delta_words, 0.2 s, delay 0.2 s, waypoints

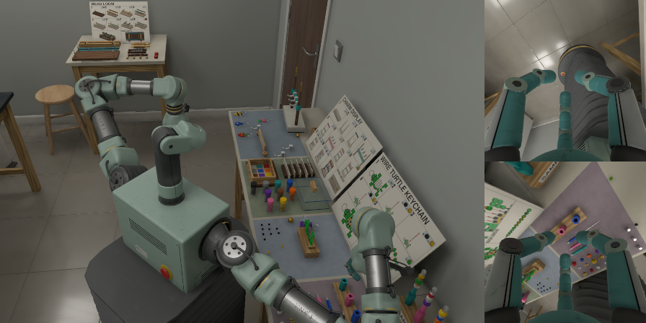R 362 871 624, 19 98 7, -88 20 -42, 36, tips 0 -26 147, 23 13 147, -22 13 147. L -218 831 1177, 0 100 0, 98 0 18, 32, tips 0 24 146, 21 -12 147, -21 -12 147. Base. Camera 1867, 2 61 80, 100 -3 0

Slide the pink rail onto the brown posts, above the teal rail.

R right 50 down 10 near 100 tipaway 1 tipright 3 open 1t500500500i501500500m500501500 L away 1 tipaway 0 open 1t500500500i500500500m500500500 B500499500
